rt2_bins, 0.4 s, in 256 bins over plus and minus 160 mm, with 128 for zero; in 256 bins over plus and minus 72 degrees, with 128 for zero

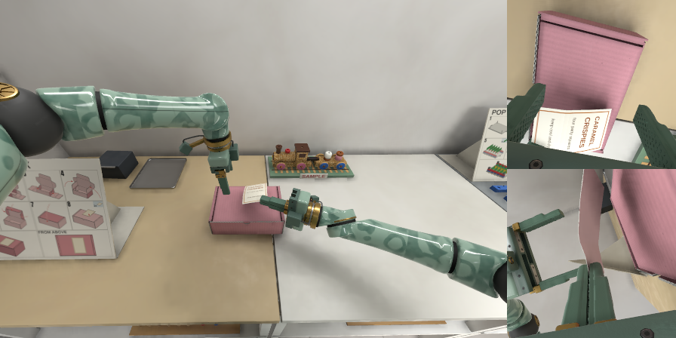R 508 -11 922, 35 94 -5, -13 -1 -99, 0. L 558 103 958, 2 -8 -100, 100 6 1, 90. Base. Head 3 41. Camera 164 4 1346, 75 4 -66, 5 -100 0

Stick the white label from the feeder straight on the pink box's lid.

0 128 131 114 127 131 128 255 132 128 116 128 128 128 46 128 128 128 128 128
